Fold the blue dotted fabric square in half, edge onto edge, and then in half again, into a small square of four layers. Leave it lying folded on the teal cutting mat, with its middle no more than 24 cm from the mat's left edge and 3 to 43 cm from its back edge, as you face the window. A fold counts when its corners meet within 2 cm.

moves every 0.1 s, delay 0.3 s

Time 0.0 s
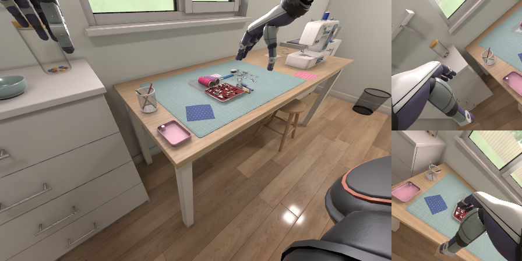C540 R543534369500600500439500579093t515490622i521603619m504605623r487605619l472601598e611495289 L442511324500600500561500420093t515510622i521397619m504395623r487394619l472398598e405487244

hold
Rm500499500
Ri498500500m500485501r500493502l500498501
Ri496500500m500461494r500464501l501481507
Ri495500500m501443477r501442485l504457503
Rm502450466r503440464l509440482
Rm502472471r504463462l509453467
Rr503485473
Rm501497494r501498490l502495488
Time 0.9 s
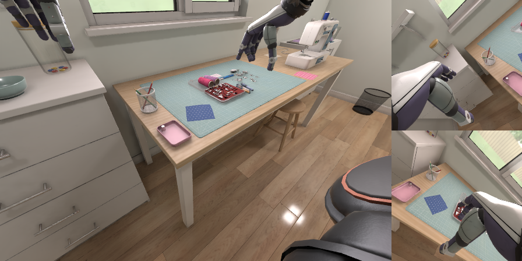C540 R543534369500600500439500579070t515490622i516603619m505547603r489546606l475557602e611495289 L442511324500600500561500420093t515510622i521397619m504395623r487394619l472398598e405487244

Rm500499498r500499495l502499498
Rl501499498
R501504502499501500500r500499497e501505503
R502511505498503500500e502513508
R503518508497505501500l501500498e503521512
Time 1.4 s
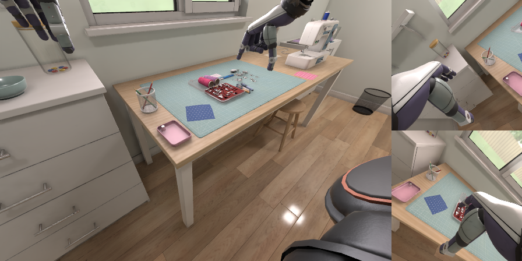C540 R543534369500600500439500579065t515490622i516603619m506537587r491532580l481533574e611495289 L442511324500600500561500420093t515510622i521397619m504395623r487394619l472398598e405487244

R502525511496507501500e502526516
R498530513496508500500e500533521 L500499499
R493535515496509500500e496538526
R487538517496510500500e491541529
R481537518496510499500e485542532
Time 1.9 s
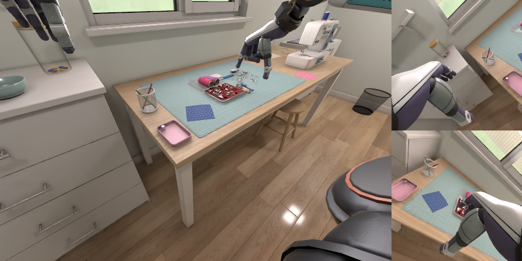C540 R543545374499600494448504585065t515490622i516603619m506536587r491531578l481532571e612507297 L442511324500600500561500420093t515510622i521397619m504395623r487394619l472398598e405487244

R473535518498510498500
R467531516500510498500
R463526514501510498500e469533532
R460520513503509498500e467526529
R460512511504507498500e468519525
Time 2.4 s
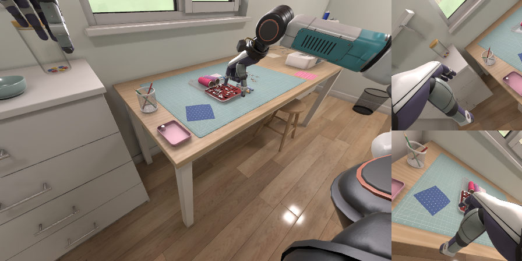C540 R531565384498599489465510593065t515490622i516603619m506537587r491531578l481532571e603530314 L442511324500600500561500420093t515510622i521397619m504395623r487394619l472398598e405487243

R464508508504506498500e471516520
R469504507505506499500e474513516
R475501504505504500500e479508512
R484500502503502500500
R493499500
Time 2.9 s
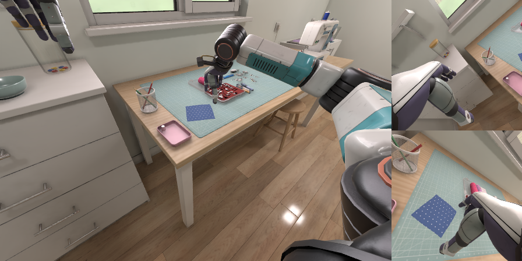C540 R510572390500600495479505598065t515490622i516603619m506537587r491531578l481532571e586541327 L442511324500600500561500420093t515510622i521397619m504395623r487394619l472398598e405487243

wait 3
R500500500
Rt500502500i500499500
R500505502t500505500i499496501
R499510505t500509500i499493502
R499515508t500510500i500491503
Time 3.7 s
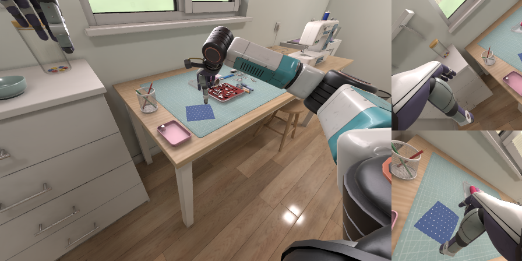C540 R506572391500600498481502598065t515490622i516603619m506536587r491531578l481532571e582542329 L442511324500600500561500420093t515510622i521397619m504395623r487394619l472398598e405487243

R499518509500501499500t500511500
R498519509t500511500i500493502
R498520509501500500500t500511500i500492501
R499520509t500509500i500490501
R499520507t500506500i500490501
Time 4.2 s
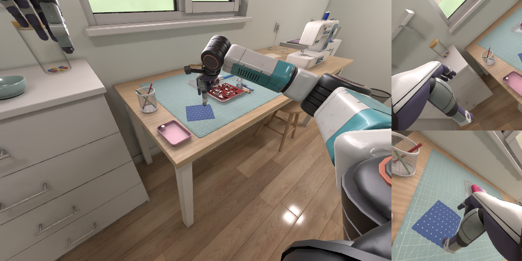C540 R505581395501600497482503598044t515505622i516592622m506536587r491531578l481532571e580545329 L442511324500600500561500420093t515510622i521397619m504395623r487394619l472398598e405487243

R499519504t500504500i500490501
R499516502t500504500
R500512501t500505500i500498500
R501509500t500505500
Rt500500499i499497500
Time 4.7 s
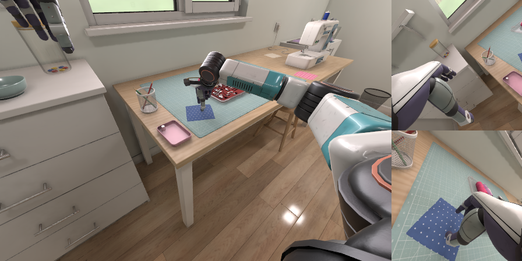C540 R505591399501600498482502598027t515515622i516578623m506536587r491531578l481532571e578549329 L442511324500600500561500420093t515510622i521397619m504395623r487394619l472398598e405487243

Rt500500499
R500499500t500501500
R500500500
hold
R500500498t500501500
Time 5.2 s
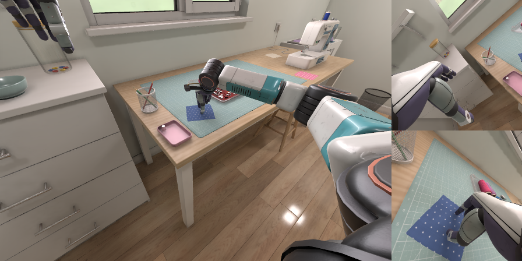C540 R505594399501600498482502598021t515519621i515574623m506536587r491531578l481532571e578550329 L442511324500600500561500420093t515510622i521397619m504395623r487394619l472398598e405487244

R499502498
R499503499
R500502499
R499502499
R499502500
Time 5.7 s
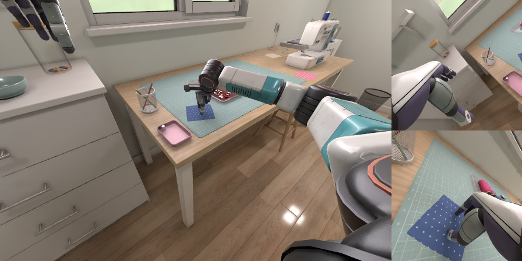C540 R504595398501600498482502598019t515521622i515574623m506536587r491531578l481532571e578550329 L442511324500600500560500420093t515510622i521397619m504395623r487394619l472398598e405487244

R500503500
R500504499i501501499
R500504499i501501499
hold
hold
hold
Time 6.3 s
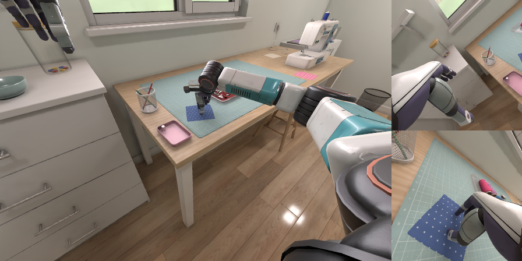C540 R504595399501600499482501598019t515521622i515574623m506536587r491531578l481532571e578551329 L442511324500600500561500420093t515510622i521397619m504395623r487394619l472398598e405487244

Rm500499498r500500499l501500499
Rr500499498
Ri500500501m500499498l501500499
R501504499r500499498l501500499 L501499500
Rm500500499
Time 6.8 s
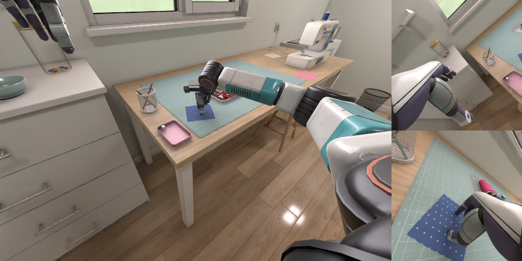C540 R504595398501600498482502598020t515520622i515574622m506536586r491531578l482532570e578550329 L442511324500600500561500420093t515510622i521397619m504395623r487394619l472398598e405487243

R501505500t500501500 L500500500
R500505500t500502500i500498500 L499500500
hold
L500500501
R501506499i500499500
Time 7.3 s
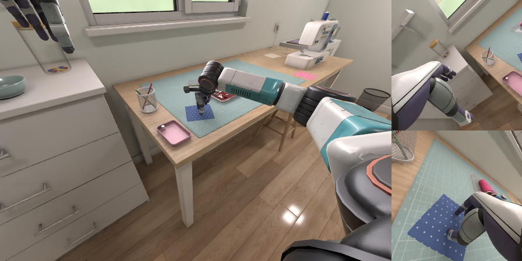C540 R504595399500600499482501598019t515521622i516574623m506535584r491530576l482532569e578551329 L442511324500600500561500421093t515510622i521397619m504395623r487394619l472398598e404487244

hold
Rt500505500i500497500
R501505499t501510499i501492499m500499499r500500498l501500499
Rt501515497i501486498m500498496r500499496l501499496
Rt501515497i501487498r500499496l502499496
Ri501490498m500498496r500499496l502500496
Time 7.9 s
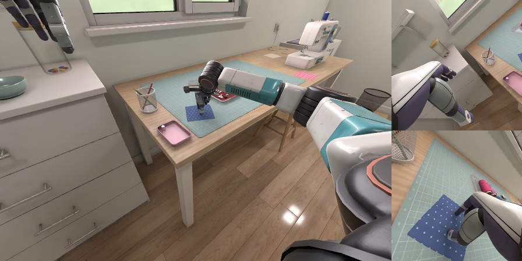C540 R504595399500600499482501598016t515522622i515572623m506535584r492531576l482532568e578551329 L442511324500600500561500420093t515510622i521397619m504395623r487394619l472398598e405487244

Rt500505499i501491498m500499496r500499496l502500496
R500504498m500499496r500499496l501500496
R500500500500500500500i501494499m500499496r500499496l500499496
Rt500502500m500499496r500499496l500500497
Ri500497500m501499496r500499496l500500497
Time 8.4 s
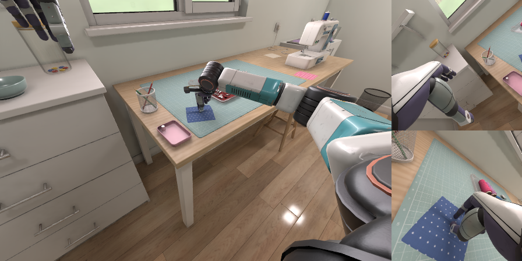C540 R504596399500600499482501598000t516538619i516561621m506533578r492529570l483531561e578551329 L442511324500600500561500420093t515510622i521397619m504395623r487394619l472398598e405487244

Rt500502500i500497500m501500496r500500496
Rt500506499i501494498m500500497
R500499500t500506500m500500497
Rt500504501i501497499m500501499r500501498
Rt500501501i500499500m500501501r500501499l501500502
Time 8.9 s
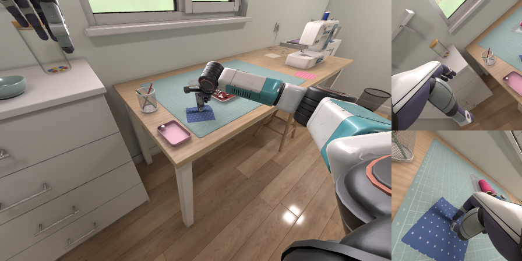C540 R504596399500600499482501598000t516540619i517555621m507532572r492528565l483531557e578551329 L442511323500600500561500420093t515510622i521397619m504395623r487394619l472398598e405487243

Rt500502500i500497500m500501504r500501502l501500504
R500498499t500506498i501492498r499501501
R500496499t501509497i502490497m499500500r499501498l501500501
R500493500t501511496i502489496m500500498r500500497l501500499
R501492500m500500497r500500496
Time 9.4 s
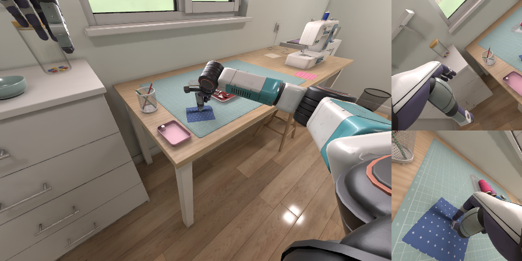C540 R504595399500600499482501598000t516541621i517555621m507533574r492529567l483531559e578550329 L442511324500600500561500420093t515510622i521397619m504395623r487394619l472398598e405487243

R501493500l500500499
R500494500
hold
Rm500499499
hold
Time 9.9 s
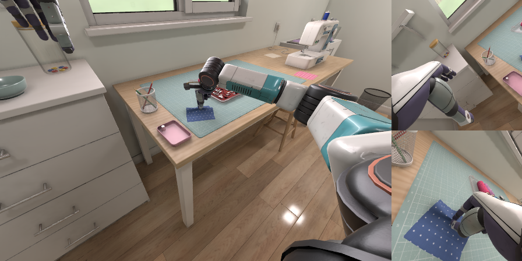C540 R504592399500600499482501598000t516542621i517555621m507533571r492529564l483531557e578550329 L442511324500600500561500420093t515510622i521397619m504395623r487394619l472398598e405487244

hold
hold
hold
R502500500
R504499500
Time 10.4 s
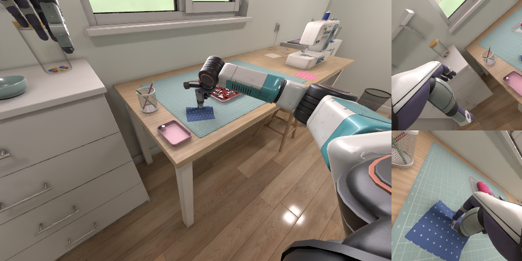C540 R504592399500600499482501598000t516542621i517555621m507532570r492529564l483531557e578550329 L442511324500600500561500420093t515510622i521397619m504395623r487394619l472398598e405487244

hold
hold
hold
R500501501499499500500
R499502502
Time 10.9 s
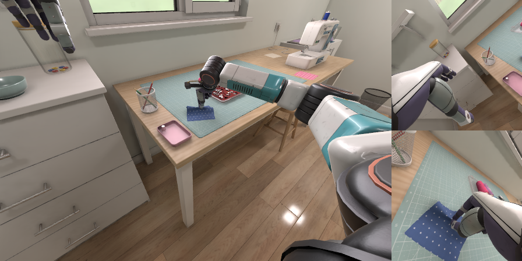C540 R505592399500600499482501598000t516542621i517555621m507532570r492529564l483531557e579549329 L442511324500600500560500420093t515510622i521397619m504395623r487394619l472398598e405487244

R498503504
R498504504
R499504504
R499503503
hold
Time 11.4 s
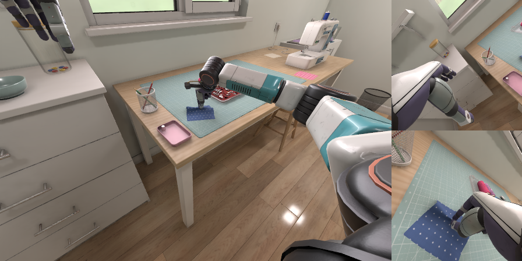C540 R505593401500600498481502598000t516542621i517555621m507532570r492529564l483531557e577550330 L442511324500600500561500420093t515510622i521397619m504395623r487394619l472398598e405487244

hold
hold
R502499499
R501499500 L501499499
hold
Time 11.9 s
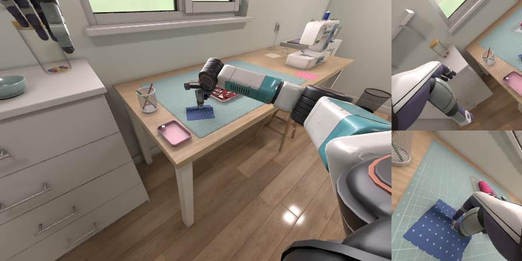C540 R504594401500600498481502598000t516542621i517555621m507532570r492529564l483531557e577551330 L442511324500600500561500420093t515510622i521397619m504395623r487394619l472398598e405487243

R498500500 L498500500
hold
R500498500500499500500t500503498i500495498m500500503r500500502l501500502
R501498500500498500500t500490501i499508502m500501507r499501505l500500505
R502497500t499479501i498518502m499503514r499500509l500501509
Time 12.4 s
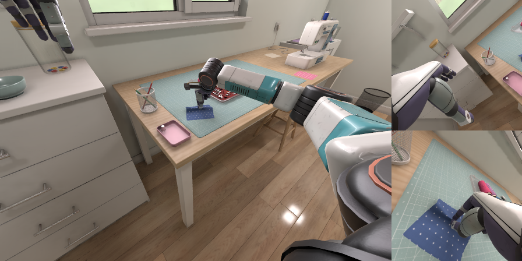C540 R504594402500600498481502598000t516542621i517555621m507532570r492529564l483531557e576551330 L442511323500600500561500421093t515510622i521397619m504395623r487394619l472398598e404487243

R502497499t499479501i498520502m500502509r499502510
R502496497t500486501m500503509
R501495496i500505500m500501503r500501503l500501502
R501494494m500501503r500501502l500501505
R501493493 L500500500
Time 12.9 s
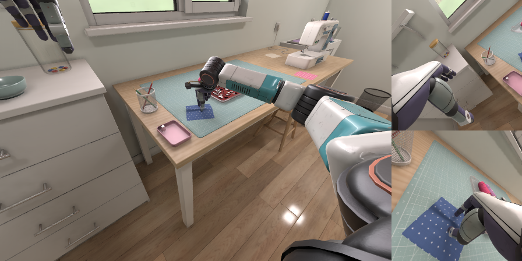C540 R505593401500600498479502598018t515521622i515574623m507535583r491531576l482531566e577550329 L442511323500600500561500420093t515510622i521397619m504395623r487394619l472398598e405487243

R502493494r500500501l500501502
R501494495l500500502
R501496497
hold
R500499499
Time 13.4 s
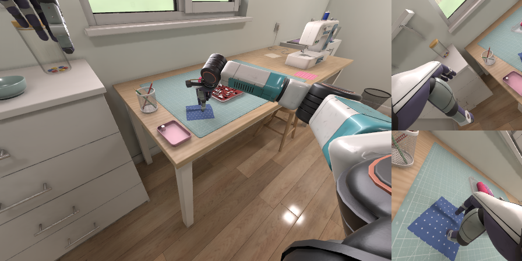C540 R505590398500600498479502598021t515519622i515575623m507536586r491531578l482532570e580549329 L442511323500600500561500420093t515510622i521397619m504395623r487394619l472398598e405487243

hold
R499500500499499500500 L500499500
R501500500
R501500500500500500500 L501499500
R500503500
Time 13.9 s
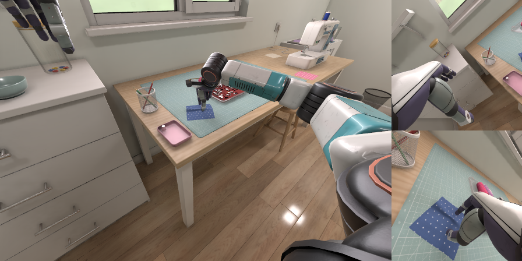C540 R505590398500600498479502598021t515519622i515575623m507536586r491531579l482532570e580548329 L442511323500600500561500420093t515510622i521397619m504395623r487394619l472398598e405487243

R498506500500501500500
R497509501
R496510501
R498508500
R500504499
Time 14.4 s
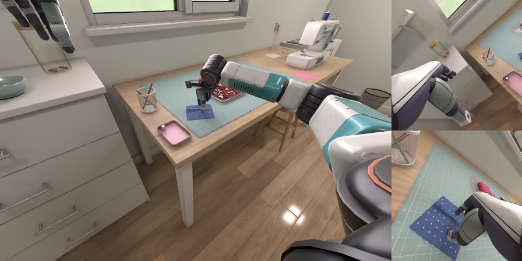C540 R505592398500600497479503598021t515519622i515575623m507536586r491531579l482532570e579550329 L442511324500600500560500420093t515510622i521397619m504395623r487394619l472398598e405487244

R500501499
R500500500
hold
hold
hold
hold
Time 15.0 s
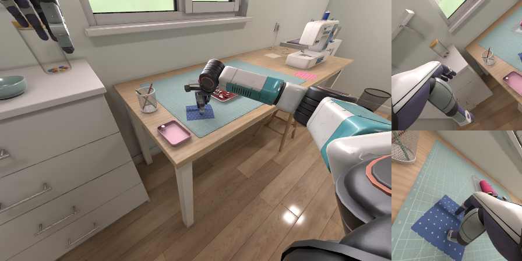C540 R504595398500600498479502598021t515519622i515575623m507536586r491531579l482532570e578551329 L442511323500600500561500420093t515510622i521397619m504395623r487394619l472398598e405487244

R499499499
R498499499
L501499499
R499499499
R499500500
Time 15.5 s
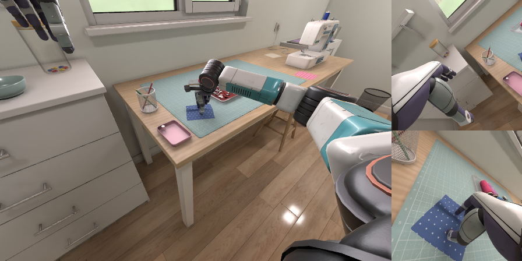C540 R504595398500600498480502598021t515519622i515575623m507536586r491531579l482532570e578551329 L442511323500600500561500420093t515510622i521397619m504395623r487394619l472398598e405487244

hold
R500500500
R500502500
R501503500
R502503500
